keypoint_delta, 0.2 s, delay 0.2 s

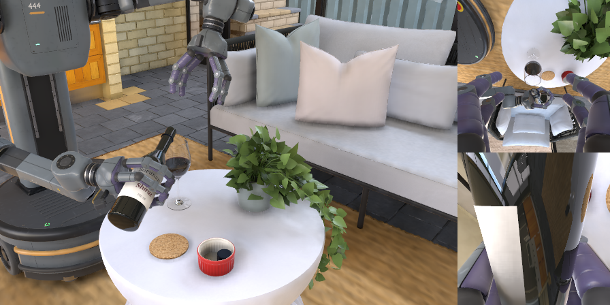R -145 501 862, 96 0 -29, 11 93 35, 0, tips 22 -7 172, 22 7 170, -22 7 170, -22 -7 170. L -88 360 1141, -23 91 -35, 83 0 -55, 119, tips 22 69 176, 22 -69 176, -22 -69 176, -22 70 176. Camera 1137, 0 43 90, 100 0 0

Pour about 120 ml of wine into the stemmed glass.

R503516502498502494502504508t500518491i500476487m500476487r500525487 L500500501503499496496499501t500500500i500500500m500500500r500500500
